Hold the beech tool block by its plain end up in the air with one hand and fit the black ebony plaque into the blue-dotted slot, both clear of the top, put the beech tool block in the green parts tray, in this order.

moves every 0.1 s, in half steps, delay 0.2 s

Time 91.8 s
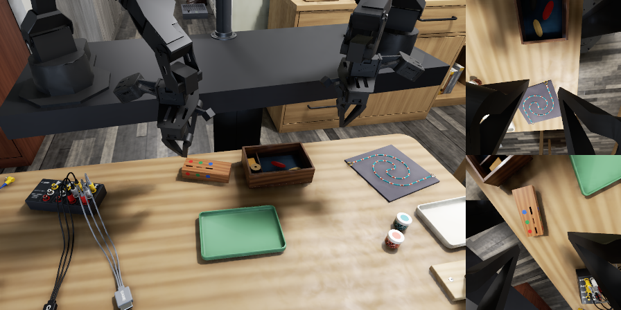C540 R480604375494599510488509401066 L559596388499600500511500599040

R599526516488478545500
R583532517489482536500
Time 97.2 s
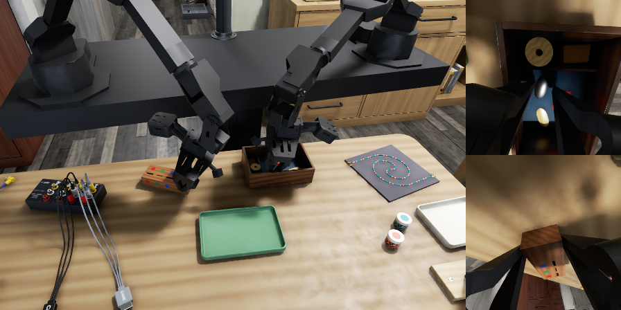C540 R473629372464592512470500405043 L523627381490599502499498600024

hold
hold
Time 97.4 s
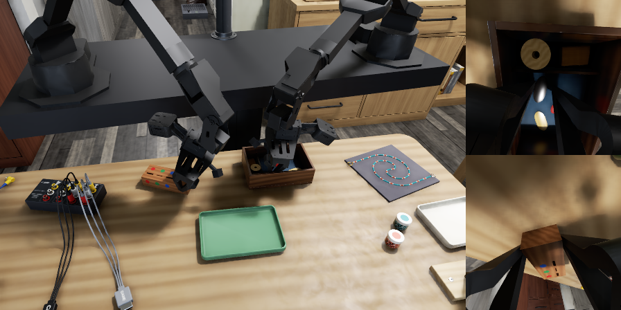C540 R473629372464592512470500405043 L523628380490599502499498600024

L495490489496500502496
hold
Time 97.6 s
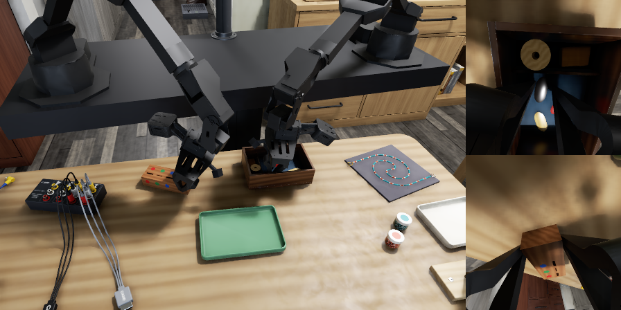C540 R473629372464592512470500405043 L522628380490599502499498600024

hold
hold
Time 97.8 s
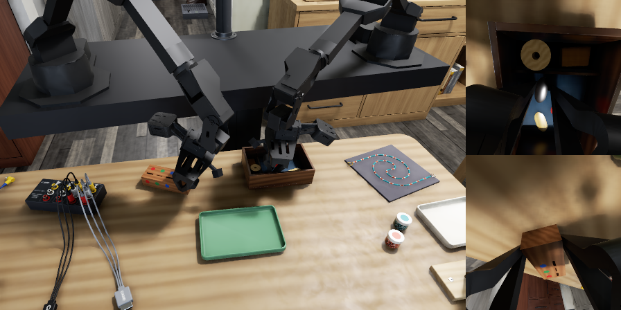C540 R473629372464592512470500405043 L522628380490599502499498600020

L495490489496500502495
hold
